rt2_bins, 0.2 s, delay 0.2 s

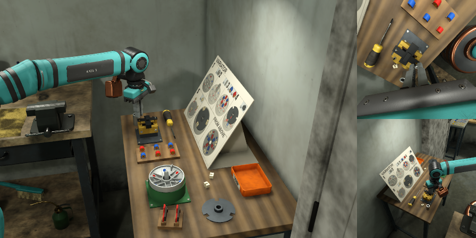R 530 460 111, 0 0 -100, -45 -89 0, 8. Camera 748 -791 826, -4 86 -51, 100 4 -2

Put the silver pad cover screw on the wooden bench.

0 130 141 132 128 128 117 255
